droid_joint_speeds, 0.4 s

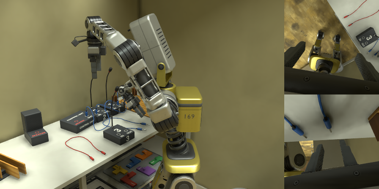R joints 36 96 -73 94 -76 94 -167, 147 -505 877, -63 22 -74, -33 -95 0, 35. L joints 154 9 -112 74 -28 102 -121, 341 18 1322, 0 0 -100, 0 -100 0, 110. Torso joints 437. Base. Camera 121 1265 1688, 2 -93 -35, -100 -2 0

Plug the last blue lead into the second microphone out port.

[-0.05, -0.12, -0.04, -0.11, -0.03, -0.09, -0.02, 0.68, 0.00, 0.00, 0.00, 0.00, 0.00, 0.00, 0.00, 0.00, 0.000, 0.000, 0.000, 0.000]
